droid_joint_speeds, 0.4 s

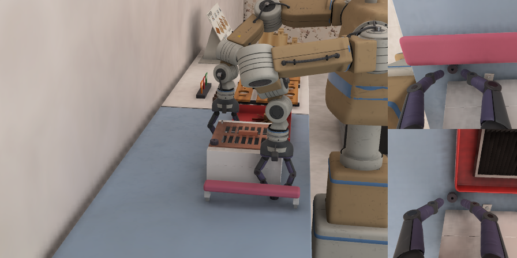R joints 91 9 -127 70 -55 12 -25, 445 -182 820, 0 0 -100, -100 1 0, 33, tips 0 -25 146, 0 24 146. L joints 88 18 -121 121 -63 -19 9, 257 179 819, 0 0 -100, 100 0 0, 33, tips 0 25 145, 0 -24 146. Torso joints 534. Base. Camera 226 1775 1576, 16 -93 -35, -99 -17 0

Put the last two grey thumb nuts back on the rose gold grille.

[-0.11, -0.04, -0.04, -0.12, 0.06, -0.02, -0.05, 0.73, 0.000, 0.000, 0.000, 0.000, 0.000, 0.000, -0.13, -0.01, -0.05, -0.14, 0.07, -0.08, -0.12, 0.74, 0.000, 0.000, 0.000, 0.000, 0.000, 0.000, 0.000, 0.000, 0.000, 0.000]
